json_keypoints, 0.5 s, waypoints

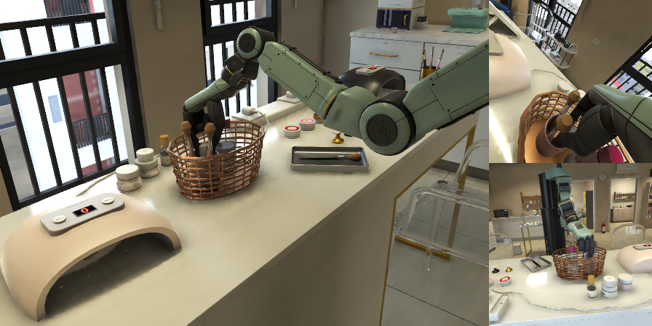R 642 -468 109, 3 9 -100, 92 -38 -1, 5, tips 21 40 148, 21 75 150, 9 54 76, -13 52 67. Camera 597 495 493, -4 -91 -41, -100 6 -4
{"arm": {"points": [638.8, -478.3, 228.7, 630.4, -463.0, 109.3, 653.4, -472.6, 109.1], "thumb": [20.8, 40.4, 148.1], "index": [21.3, 74.8, 149.7], "middle": [8.5, 53.9, 76.0], "ring": [-13.4, 52.2, 67.0]}}

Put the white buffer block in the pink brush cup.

{"arm": {"points": [637.6, -477.1, 224.8, 630.5, -462.9, 105.3, 651.8, -471.6, 105.3], "thumb": [20.8, 39.4, 148.1], "index": [21.3, 73.8, 149.7], "middle": [8.5, 53.9, 75.9], "ring": [-13.4, 52.3, 67.1]}}
